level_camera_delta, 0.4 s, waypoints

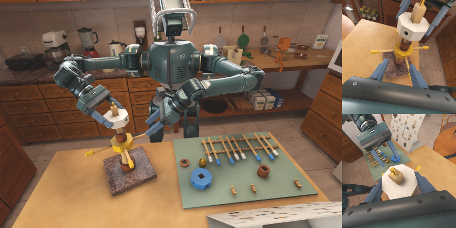R -205 359 515, 73 64 -23, -30 0 -95, 80. L -90 402 511, -76 65 -8, -10 0 99, 58. Base. Camera 655, -2 56 83, 100 3 0

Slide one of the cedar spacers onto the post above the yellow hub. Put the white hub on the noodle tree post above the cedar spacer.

R500546500500500500490 L500500500500500500500
